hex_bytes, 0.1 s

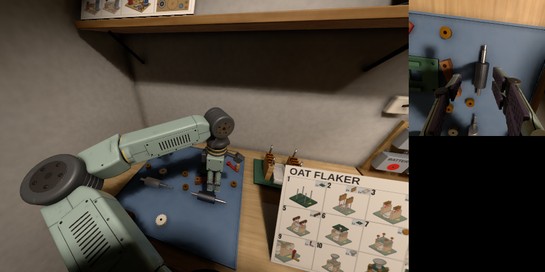R 39 425 334, 0 100 0, -18 0 -98, 54. Base. Camera 550, 0 56 83, 100 0 0

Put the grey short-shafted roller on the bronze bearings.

7A783087A80080084D8CD800800800
